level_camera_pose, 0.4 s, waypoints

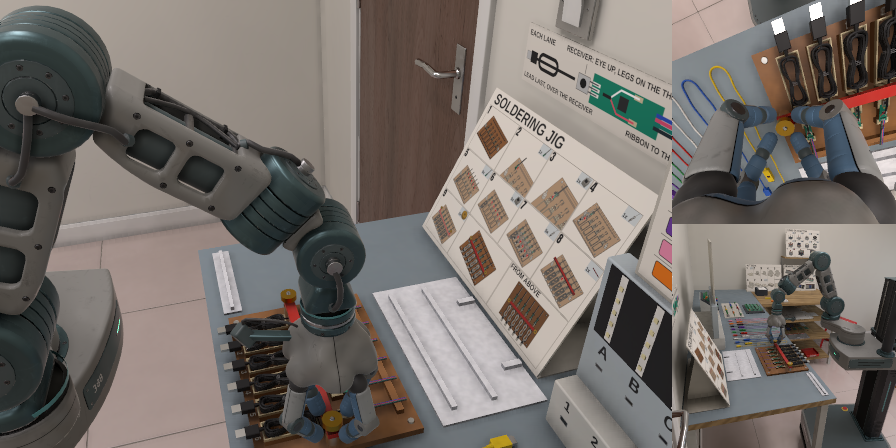R -15 603 508, 1 100 1, 74 -1 67, 34, tips 0 -27 157, 26 0 157, 0 26 157, -27 0 157. Base. Camera 1459, -1 53 85, 100 2 0
R496651377501600501574499567034t500500500i500500500m500500500r500500500 B500500500

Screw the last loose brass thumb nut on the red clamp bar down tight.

R497651377500600500492500600034t500499500r499500500
